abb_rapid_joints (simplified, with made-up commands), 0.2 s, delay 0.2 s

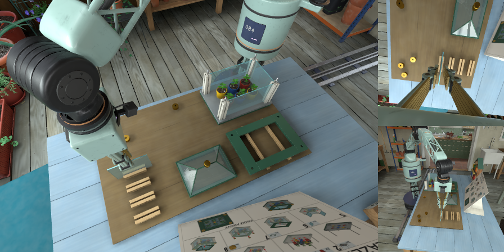R joints -6 63 50 0 66 32, 1073 116 141, 0 0 -100, 43 90 0, 19. Torso joints 167. Base. Camera 1099 393 680, -37 -34 -86, -66 75 -1
MoveAbsJ [-6.4,63.3,50.4,0.0,66.3,31.7], v10, fine, tool0;
g_MoveTo 19.0;
Set_torso [166.9];
Set_base [0.0,0.0,0.0];

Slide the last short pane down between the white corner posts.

MoveAbsJ [-6.4,64.7,51.5,0.0,63.7,31.7], v80, fine, tool0;
Set_base [0.0,0.1,0.0];
